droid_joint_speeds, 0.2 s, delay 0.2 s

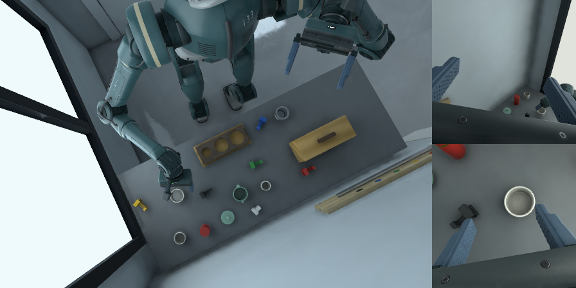R joints 23 44 -24 110 -148 89 47, 497 -313 112, 44 -10 -89, -29 -96 -3, 78. L joints 70 42 -10 144 -111 84 30, 359 123 577, 76 -64 -7, -64 -74 -20, 110. Torso joints 446. Base. Camera 504 -159 1213, -11 3 -99, 33 94 -1

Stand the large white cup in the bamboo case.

[-0.02, -0.01, -0.01, -0.01, -0.03, -0.01, 0.03, 0.29, 0.00, 0.00, -0.01, 0.00, 0.00, 0.00, 0.00, 0.00, 0.000, 0.000, 0.000, 0.00]
